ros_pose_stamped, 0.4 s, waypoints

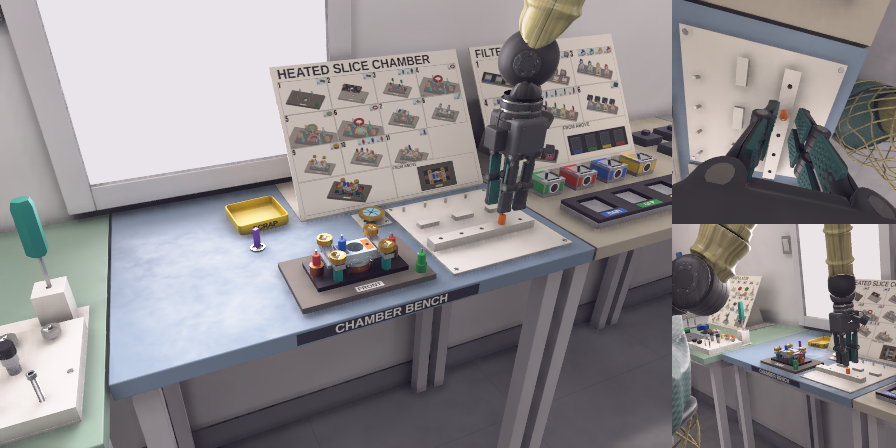R 419 -518 69, 0 0 -100, -73 68 0, 24. Base. Camera 298 285 440, 44 -76 -48, -87 -49 -2
pose: {position: {x: 0.4195, y: -0.5183, z: 0.0692}, orientation: {x: -0.398, y: 0.917, z: -0.001, w: 0.000}}
gripper: {position: 0.0240}
base: {forward: 0.0000, left: 0.0000, turn_left: 0.000}

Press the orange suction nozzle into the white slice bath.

pose: {position: {x: 0.4210, y: -0.5178, z: 0.0454}, orientation: {x: -0.398, y: 0.917, z: -0.001, w: 0.000}}
base: {forward: 0.0001, left: 0.0001, turn_left: 0.000}
